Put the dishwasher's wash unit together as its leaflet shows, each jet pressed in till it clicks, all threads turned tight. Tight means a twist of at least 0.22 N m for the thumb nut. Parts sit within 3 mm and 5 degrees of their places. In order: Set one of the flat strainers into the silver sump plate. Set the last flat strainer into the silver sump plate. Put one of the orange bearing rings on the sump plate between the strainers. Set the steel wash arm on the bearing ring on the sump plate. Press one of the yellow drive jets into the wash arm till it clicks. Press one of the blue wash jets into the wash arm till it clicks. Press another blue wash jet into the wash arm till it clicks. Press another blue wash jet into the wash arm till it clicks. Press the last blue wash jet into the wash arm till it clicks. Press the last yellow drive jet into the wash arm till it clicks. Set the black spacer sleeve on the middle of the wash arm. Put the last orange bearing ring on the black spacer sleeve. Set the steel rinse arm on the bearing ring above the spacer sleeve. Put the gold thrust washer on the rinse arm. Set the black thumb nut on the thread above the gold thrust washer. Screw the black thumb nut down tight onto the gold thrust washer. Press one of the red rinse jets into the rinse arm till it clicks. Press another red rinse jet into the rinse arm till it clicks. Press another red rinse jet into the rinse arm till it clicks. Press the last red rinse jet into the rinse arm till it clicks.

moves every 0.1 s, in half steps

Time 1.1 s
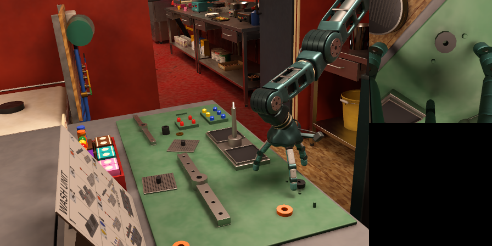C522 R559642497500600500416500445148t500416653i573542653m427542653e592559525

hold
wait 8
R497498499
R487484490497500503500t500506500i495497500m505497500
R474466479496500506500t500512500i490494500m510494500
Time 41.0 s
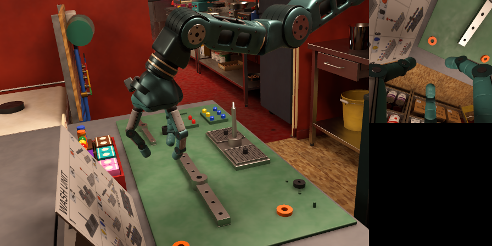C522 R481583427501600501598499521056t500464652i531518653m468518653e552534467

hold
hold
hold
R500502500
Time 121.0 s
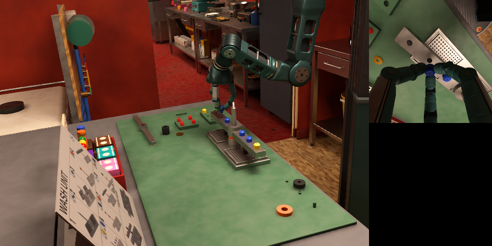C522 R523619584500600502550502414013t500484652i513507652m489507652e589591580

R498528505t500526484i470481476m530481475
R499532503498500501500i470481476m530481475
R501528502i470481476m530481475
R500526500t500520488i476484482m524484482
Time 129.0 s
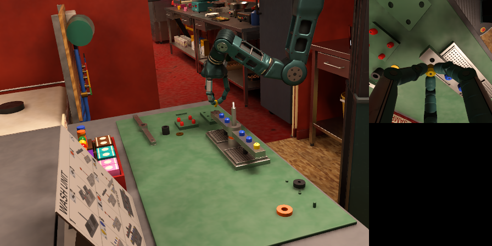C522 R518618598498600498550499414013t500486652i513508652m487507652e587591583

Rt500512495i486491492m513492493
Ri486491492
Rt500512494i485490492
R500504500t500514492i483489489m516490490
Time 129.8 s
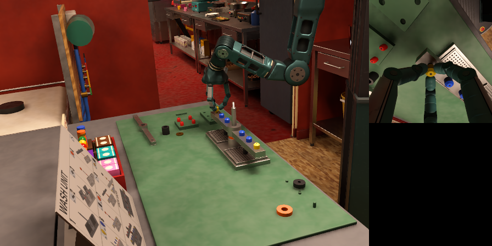C522 R519624598499600496550497414013t500486652i513508652m487507651e589591583

R498528501
R497532499i476485484m522487485
R499534498
R502536499t500521489i475484483m523486484
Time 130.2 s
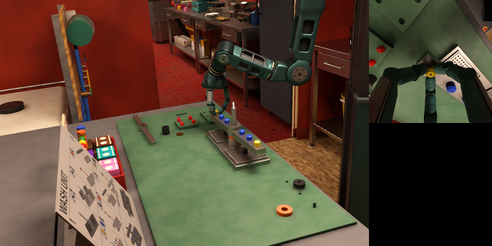C522 R518628598497600496550498414012t500486652i513507652m487507651e590591583

R502536499t500523486i471483479m526485481
R502530499t500525484i469482476m529483478
R502518499t500527484i468481475m530482477
R502504499t500526484
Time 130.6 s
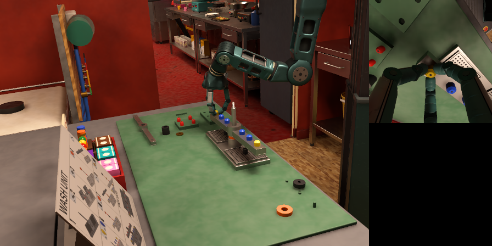C522 R518628598497600496550498414012t500486652i512507651m487507651e591591583

R502492499
R502480499499500498500
R502482499
Rt500521488i473484481m525486483
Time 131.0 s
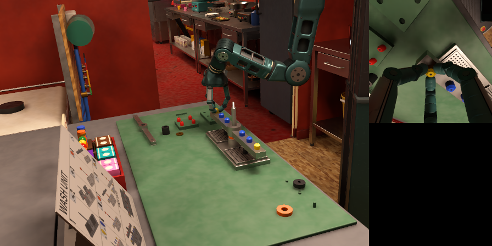C522 R519626598498600496550497414012t500486652i513507652m487507651e590592583

Rt500519490i475486484m522487486
R498498501i475486483
Rt500515492i481489488m518490489
Rt500505498i493496497m506496497
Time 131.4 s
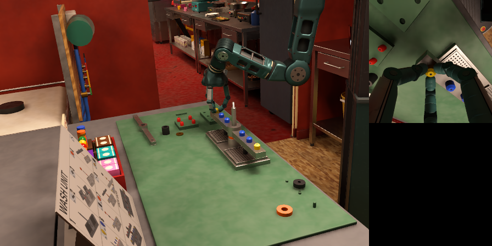C522 R518626598498600496550497414013t500486652i513507652m487508651e590591583

Rt500499500i501500500m500500499
Rm499500500
Rt500499499i501501499m499501499
Rt500498499i501501499m499501499
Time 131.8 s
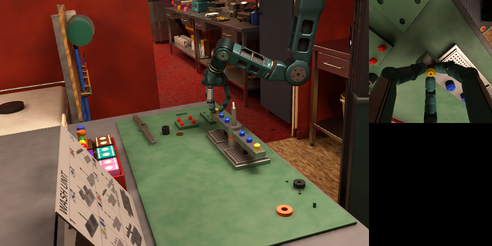C522 R518625598498600496550497414018t500484652i515509652m485509651e590591583

R500500500t500498499i502501499m498501499
Rt500498500m498501500
Rt500498500i502501500m499501501
Rt500498501
hold
Rm500500501
hold
R500498500t500497500i503502500m497502500
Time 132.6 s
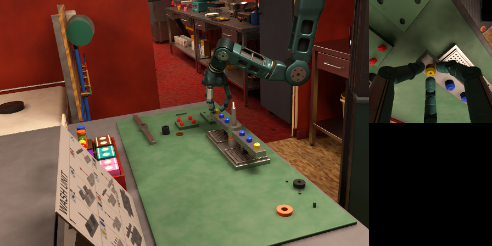C522 R518625598498600496550497414023t500480653i517510652m483510652e590591583

R498482501t500495500i505503501m495503500
R492466501t500498500i502501501m498501500
R467466503500496500500t500494500i505503500m495503500
R435480506502492499500t500492500i506504500m494504500
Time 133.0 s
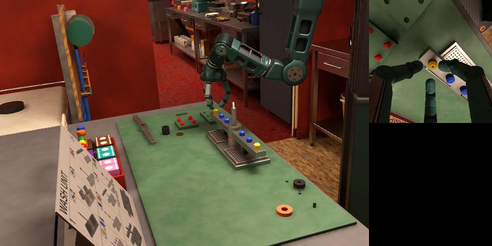C522 R516620599498600496551497414032t500476653i521512653m479512652e585591583

R412498507502490499500t500493500
R403514506502490499500
R401526507502490499500
R402530509503488501500
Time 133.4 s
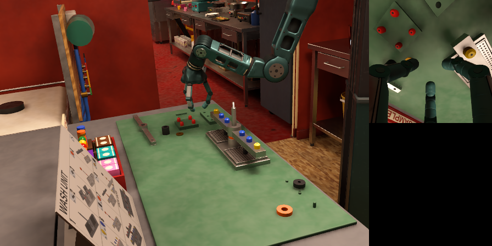C522 R497622600500600497557498418045t500469653i527515653m473515652e569586584

R404534508503488501500
R405536507503490501500
R409538506503490501500
R414540506501490502500
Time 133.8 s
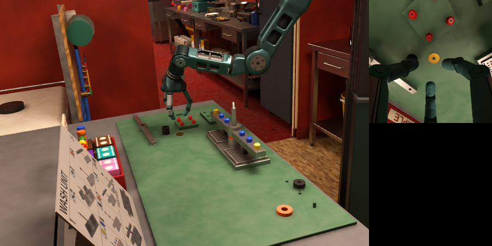C522 R478629602501600499563499423046t500469653i527516653m473515652e554578585

R432538505501492502500
R454534504501494502500
R479522502
hold
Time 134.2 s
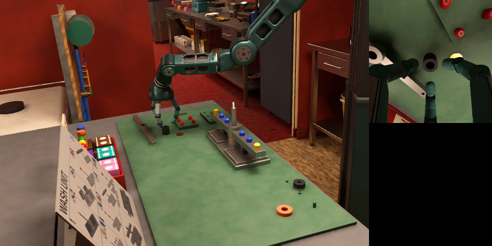C522 R467636602501600499567499426046t500469653i527516653m473515652e544570586

hold
hold
R502514499501500502500
R503528501503500501500t500503500i497498500m502499500
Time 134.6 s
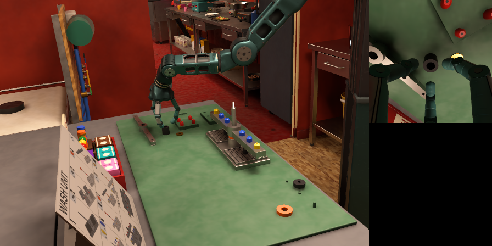C522 R467637603500600499567500426046t500469653i527516653m473515652e544571586

R503538501t500505500i495497500m504498500
R500532500t500505500
R500520500t500505500i495497500m504498500
Rt500505500i495497500m504498500
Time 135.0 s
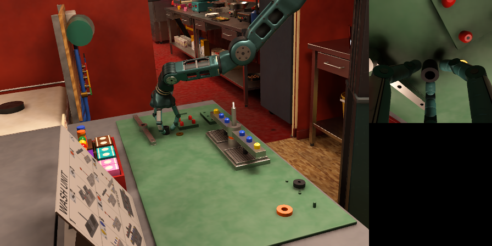C522 R468643603500600500567500426035t500474653i522513653m477513652e543570586

Rt500505500i495497500m504498500
Rt500505500i495497500m504498500
Rt500505500i495497500m504498500
Rt500500499i499499500m502499500
